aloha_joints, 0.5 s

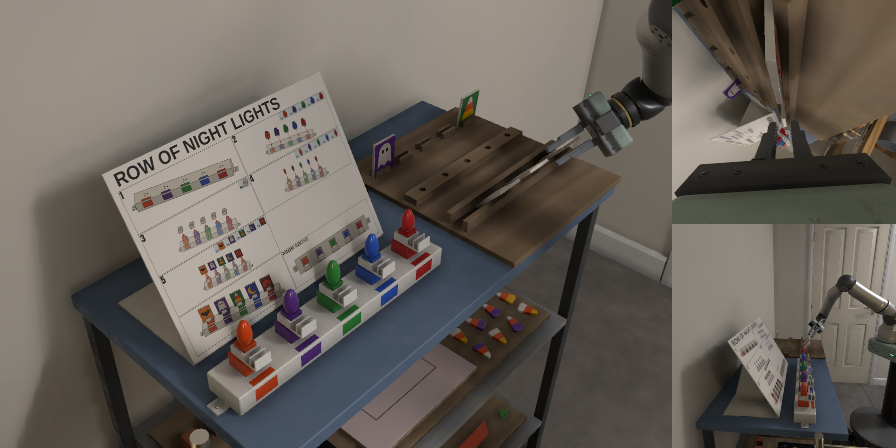R joints 13 54 -52 115 99 97 -19, 477 -259 943, 72 50 -49, -68 34 -65, 19. Torso joints 537. Base. Camera 493 1015 1703, 24 -76 -61, -95 -30 0
[0.220, 0.945, -0.909, 2.000, 1.728, 1.695, -0.333, 0.17, 0.537, 0.000, 0.000, 0.000]

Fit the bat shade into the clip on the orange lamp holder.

[0.218, 0.963, -0.887, 1.984, 1.752, 1.680, -0.330, 0.17, 0.537, 0.000, 0.000, 0.000]
